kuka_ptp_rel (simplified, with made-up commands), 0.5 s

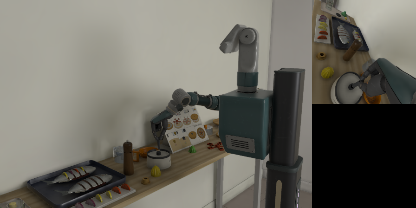R joints 67 50 -65 124 61 -70 33, 490 -54 145, 4 3 -100, 80 60 5, 0, tips 16 39 124, 18 55 125, 6 45 63, -10 43 56, -22 42 51. Torso joints 585. Base. Camera -310 1103 608, 56 -80 -21, -82 -57 -2

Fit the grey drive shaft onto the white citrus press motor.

PTP_REL {A1 -1.74, A2 0.00, A3 -0.49, A4 2.10, A5 -6.69, A6 -0.88, A7 6.56}
